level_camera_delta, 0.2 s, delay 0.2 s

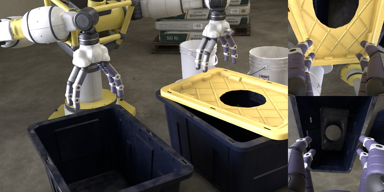R -244 670 1617, 1 100 -1, 83 0 55, 187, tips 29 -108 236, 29 105 238, -29 105 238, -29 -105 238. L 358 706 2096, 0 100 -1, -83 -1 -56, 188, tips 29 108 236, 29 -105 238, -29 -105 238, -29 105 238. Camera 1226, -2 39 92, 100 5 0

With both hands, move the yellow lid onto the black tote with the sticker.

R593508513492498493501t500501499i500502497m500502497r500498497 L532501512495498503501t500499498i500498498m500498498r500502498
